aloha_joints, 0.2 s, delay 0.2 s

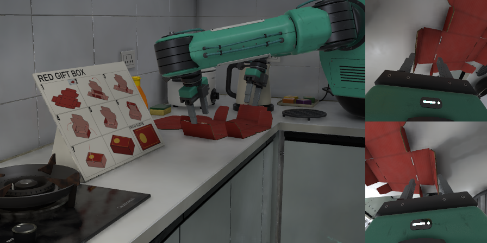R joints 79 49 -91 100 95 -67 45, 583 -190 80, -1 34 -94, 6 -94 -34, 61. L joints 75 48 -86 106 88 -69 59, 562 165 79, 2 -33 -94, 7 -94 33, 61. Torso joints 623. Base. Camera -483 1497 400, 63 -75 -20, -77 -64 0
[1.306, 0.839, -1.508, 1.843, 1.537, -1.196, 1.038, 0.55, 1.385, 0.853, -1.596, 1.752, 1.658, -1.169, 0.780, 0.55, 0.623, 0.000, 0.000, 0.000]

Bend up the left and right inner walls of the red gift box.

[1.211, 0.855, -1.430, 1.828, 1.644, -1.034, 0.930, 0.63, 1.289, 0.867, -1.511, 1.728, 1.811, -1.048, 0.653, 0.67, 0.622, 0.000, 0.000, 0.000]
